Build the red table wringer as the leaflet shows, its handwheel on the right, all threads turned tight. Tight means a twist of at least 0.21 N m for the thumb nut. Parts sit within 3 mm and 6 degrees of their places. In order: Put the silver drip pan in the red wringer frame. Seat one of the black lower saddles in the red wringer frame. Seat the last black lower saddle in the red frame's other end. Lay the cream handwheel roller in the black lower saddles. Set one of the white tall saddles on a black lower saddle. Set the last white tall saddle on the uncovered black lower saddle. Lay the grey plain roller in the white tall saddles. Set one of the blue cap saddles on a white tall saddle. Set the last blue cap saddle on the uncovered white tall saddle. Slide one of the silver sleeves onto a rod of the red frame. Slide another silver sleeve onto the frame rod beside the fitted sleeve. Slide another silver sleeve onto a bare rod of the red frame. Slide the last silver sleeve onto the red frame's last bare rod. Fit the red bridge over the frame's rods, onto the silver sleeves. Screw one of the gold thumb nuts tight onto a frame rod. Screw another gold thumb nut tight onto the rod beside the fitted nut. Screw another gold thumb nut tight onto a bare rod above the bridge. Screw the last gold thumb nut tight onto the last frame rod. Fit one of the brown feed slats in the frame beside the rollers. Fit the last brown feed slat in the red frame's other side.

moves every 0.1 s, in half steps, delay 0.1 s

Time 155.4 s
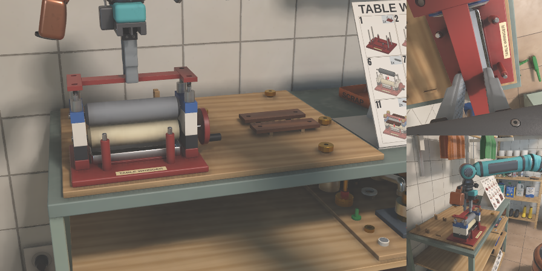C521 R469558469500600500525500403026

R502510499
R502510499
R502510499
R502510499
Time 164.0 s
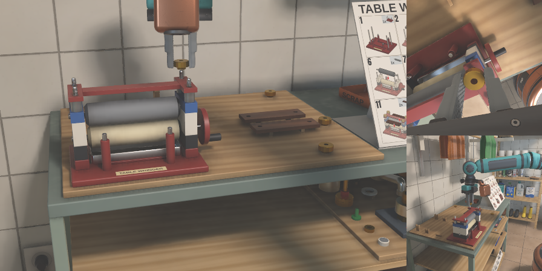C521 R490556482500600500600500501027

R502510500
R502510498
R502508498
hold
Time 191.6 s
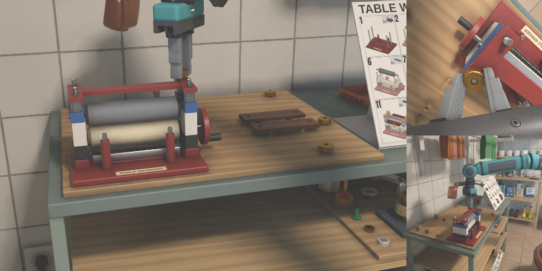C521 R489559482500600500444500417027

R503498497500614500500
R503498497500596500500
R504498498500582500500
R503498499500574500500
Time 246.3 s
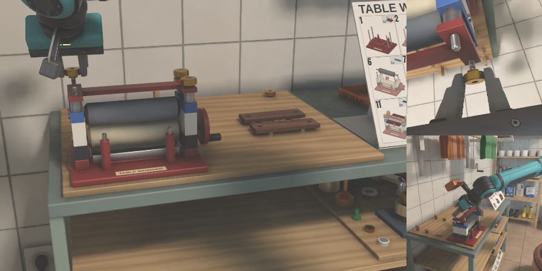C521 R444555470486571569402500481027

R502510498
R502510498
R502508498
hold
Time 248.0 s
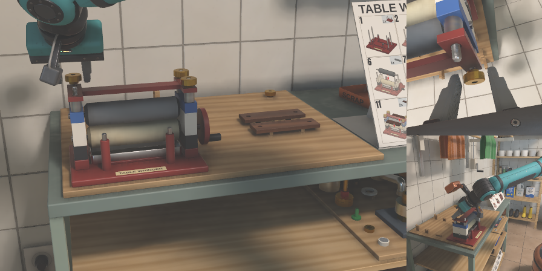C521 R444557470487574566402500481036

R502504500457500492500
R502500498452500493500
R502498498452500493500
R502498498451500493500
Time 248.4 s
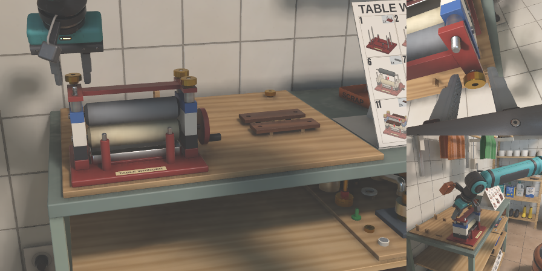C521 R444558470491588546402500481036

R502498498451500491500
R502496498451500491500
R502496498453500491500
R502494498453500491500
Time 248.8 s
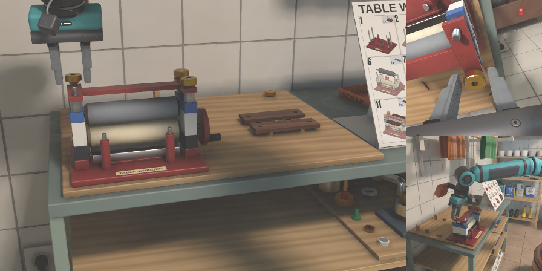C521 R444558470496598521402500481036

R502494498457496492500
R502496498467464492500
R502496498481420492500
R503496497493382496500
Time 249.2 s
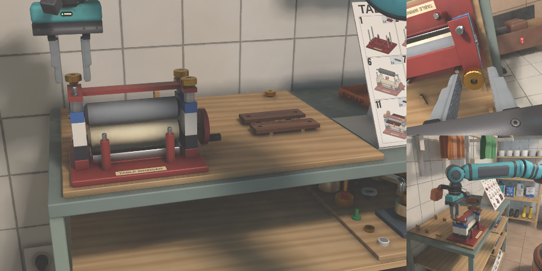C521 R444558470500600501406500465036

R503496497498364499500
R504498498500356500500
R503496500500356500500
R502496499500354500500
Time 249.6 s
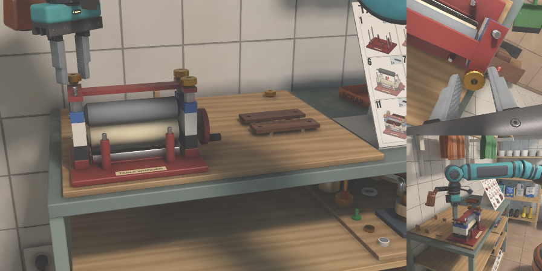C521 R444558470500600500457500410036

R502496499500354500500
R502496500498354500500
R502496500498356500500
R502498500500356500500
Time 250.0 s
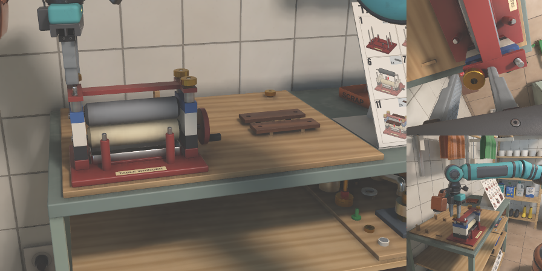C521 R444558470500600500537500407036

R503498499500356500500
R504496498500354500500
R504496499500354500500
R502496499500354500500
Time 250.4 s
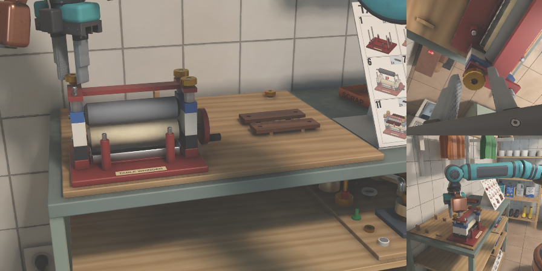C521 R444558470500600500593500463036

R502496499500354500500
R502496500500356498500
R502498498500358498500
R502498499500392498500
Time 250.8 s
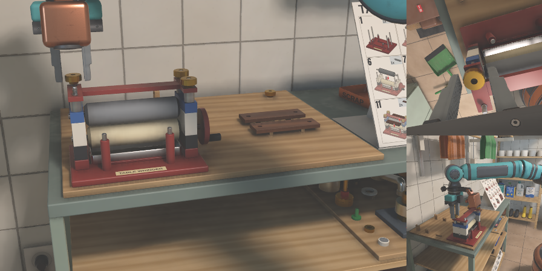C521 R444558470500600500591500541036

R503498499500438500487
R503496499500510500500
R503496500500574500500
R503496500500618500500
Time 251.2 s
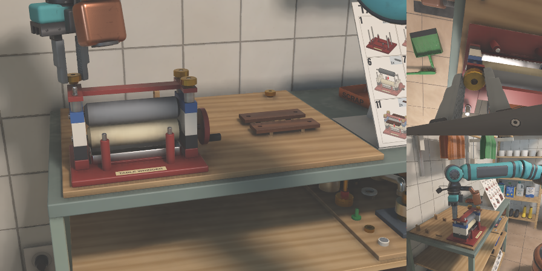C521 R444558470500600500585500552027

R503496499500640500500
R503496499500646500495
R502496498500648500500
R502496498500648500500
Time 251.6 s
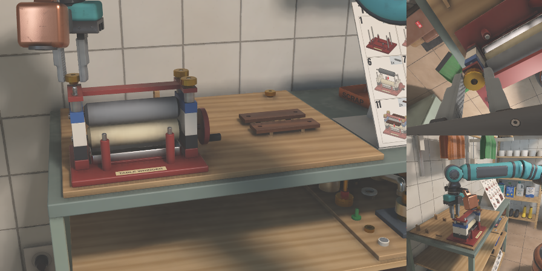C521 R444558470501600500597499476026

R502496500500648502500
R502496499501648502500
R502496499501646502500
R501496498502646501500
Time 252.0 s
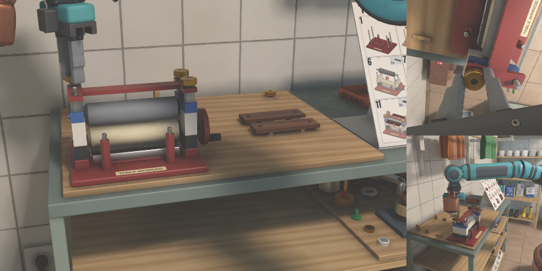C521 R444558470501600499548499412026

R503496499502648501500
R502496499502648501500
R502496498502648500500
R502496500502648500500
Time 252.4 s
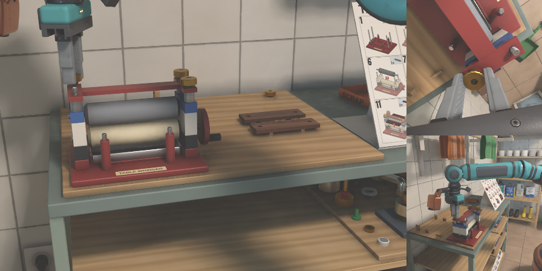C521 R444558470500600499468499405026

R502496499500648500500
R502496499500648500500
R501496499500648500500
R503496500501648498500
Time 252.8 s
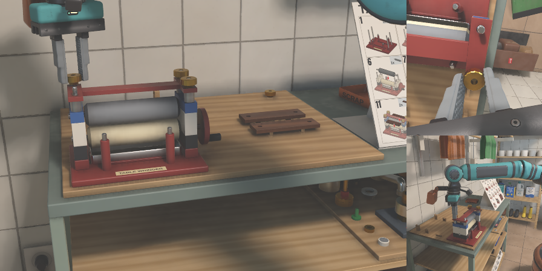C521 R444558470500600499408499460026

R503496499501648498500
R502496498500648498500
R502496500500648500500
R502496500500648500500
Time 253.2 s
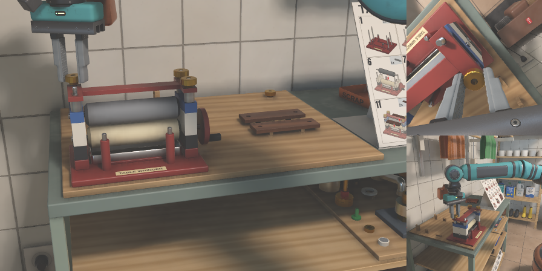C521 R444558470500600500409500540026

R502496499500646500500
R502496499500646500500
R503496500500648500500
R503496499500648500500
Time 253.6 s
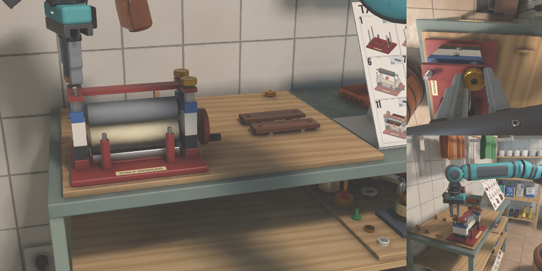C521 R444558470499600500467499595026

R503496499500646500500
R502496498500610500500
R502496500500566500500
hold
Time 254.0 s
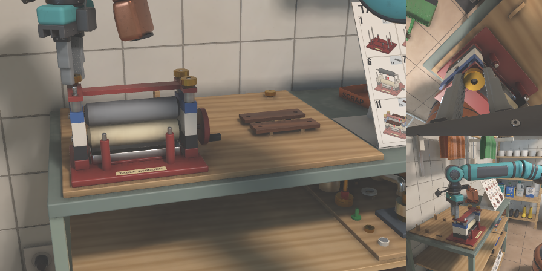C521 R444558470500600501532499595026

hold
hold
hold
R502496499500454500510
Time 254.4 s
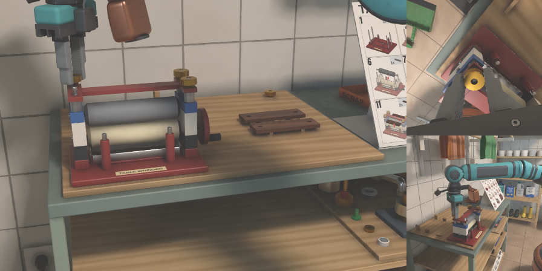C521 R444558470500600500536500593026

R502496499500408500500
R504496499500370500500
R504498497500358500500
R504498498500354500500
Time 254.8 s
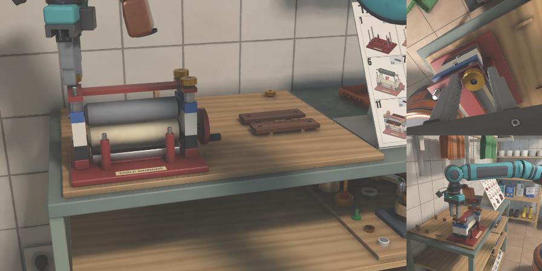C521 R444558470500600500479500598036

R502498498500352500500
R503496499500352500500
R501496498500352500500
R503496497501352501500
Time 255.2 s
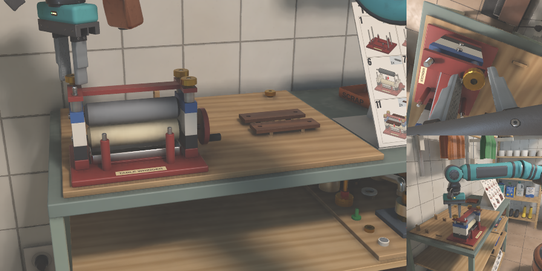C521 R444558470500600499414501550036

R502496499501352502500
R504496499501352502500
R502496500500352500500
R502496498500352500500
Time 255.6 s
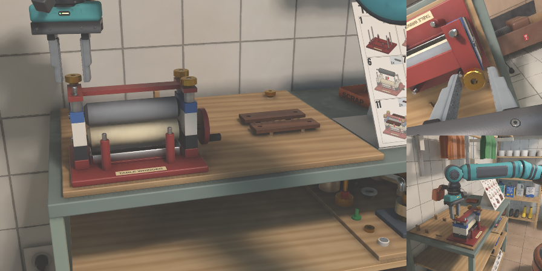C521 R444558470500600500405500470036

R503496499499352502500
R503496499499352502500
R504496498499352502500
R502498499500354500500
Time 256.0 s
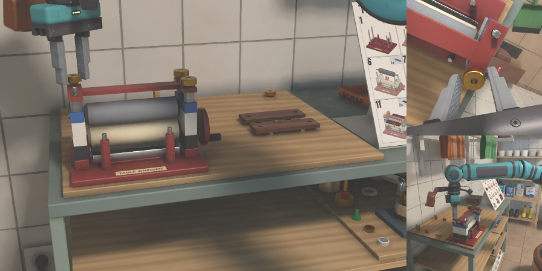C521 R444558470500600500457500409036

R502498499500354500500
R502496500500352500500
R504496500500352500500
R504496499498352500500
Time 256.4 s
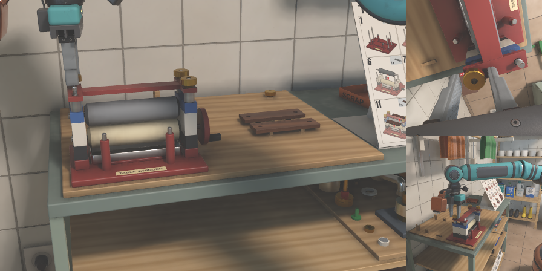C521 R444558470500600500538500407036

R503496499498352499500
R503496499498352499500
R501496499500352500500
R502496499500352500500
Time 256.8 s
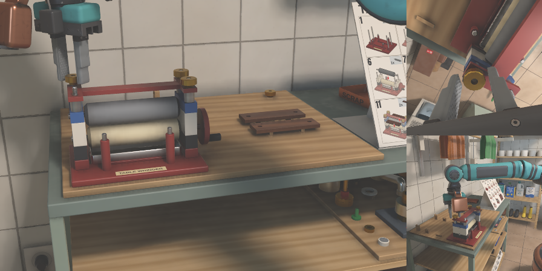C521 R444558470500600500594500465036

R502496499500354500500
R502498500500354500500
R502498498500360500500
R502498499500398500500
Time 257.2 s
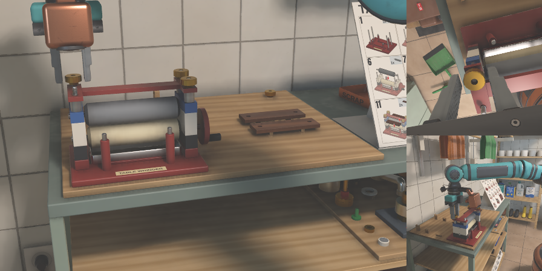C521 R444558470500600500590500544036

R503496499500450500487
R503496500500524500500
R501496498500584500500
R503496500500624500500
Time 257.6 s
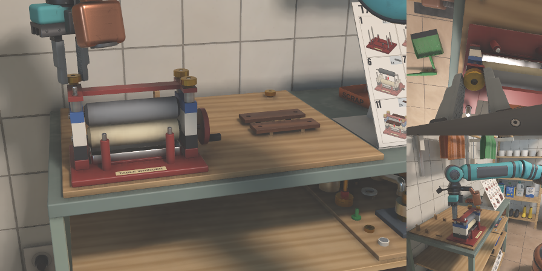C521 R444558470500600500587500549026

R503496499500640500500
R503496499500646500496
R502496498500648500500
R502496498500648500500
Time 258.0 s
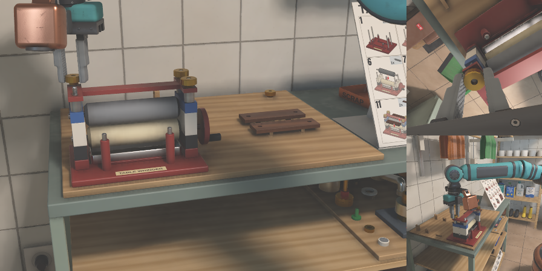C521 R444558470500600500596500472026

R501496498500648500500
R502496499500648500500
R502496499500648500500
R501496498502648501500
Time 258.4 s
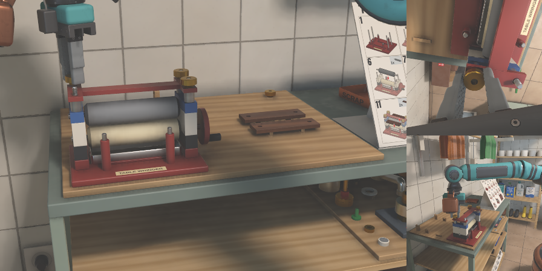C521 R444558470501600500544499410025

R503496499502648501500
R502496499502648500500
R502496498502648500500
R502496500502648500500
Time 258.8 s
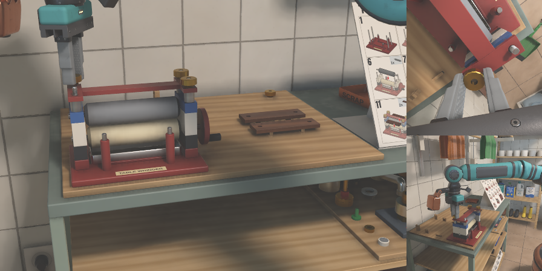C521 R444558470501600499464500407025

R502496499502648499500
R502496499502646499500
R501496499503646500500
R503498499502648501500
